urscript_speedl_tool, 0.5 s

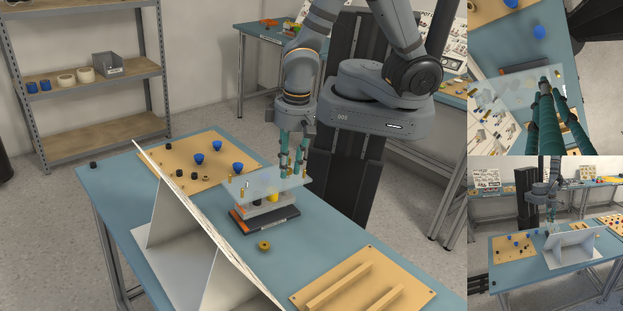R 154 545 796, 0 100 0, 53 0 85, 32. Base. Camera 678, 1 54 84, 100 -2 0

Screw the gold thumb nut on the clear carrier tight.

speedl(in_tool([0.000, 0.001, 0.000, 0.00, 0.00, -2.20]), a=5)
rq_move(192)
set_base([0.000, 0.000, 0.000])
